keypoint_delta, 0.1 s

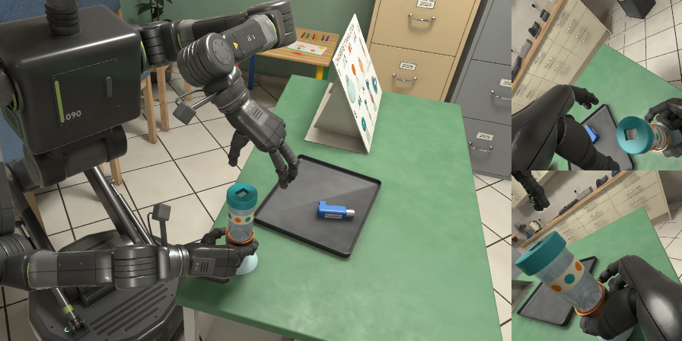R 7 653 627, 40 34 85, 91 0 -42, 34, tips 15 13 125, 15 80 125, 6 45 63, -10 42 56, -22 41 51. L 38 494 647, 6 98 17, -90 -2 43, 93, tips 15 7 124, 24 -100 125, 6 -101 125, -10 -41 61, -21 -40 55. Base. Camera 729, 4 61 79, 100 -6 0

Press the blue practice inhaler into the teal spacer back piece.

R500501501514500493487500506t500524496i503477496m500500500r499500501l500500501 L542523509498493519512494529t500505499i500495500m500495500r500501504l500500503 B500500500
